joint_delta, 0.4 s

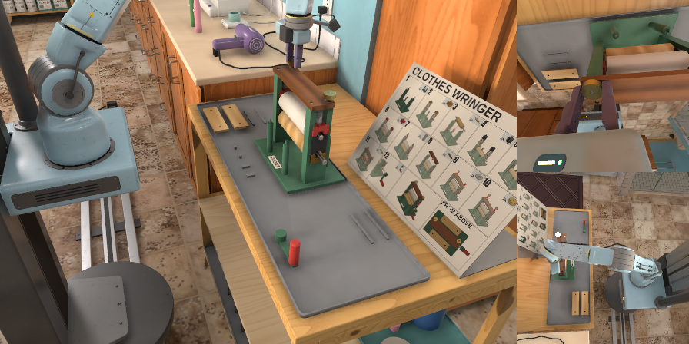R joints -16 36 -31 88 1 73 132, 612 -37 250, 1 1 -100, 12 -99 -1, 28. Torso joints 521. Base. Camera 176 -967 644, 28 76 -58, 94 -34 1

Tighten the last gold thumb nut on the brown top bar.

R499500499500501500504510 B500500500
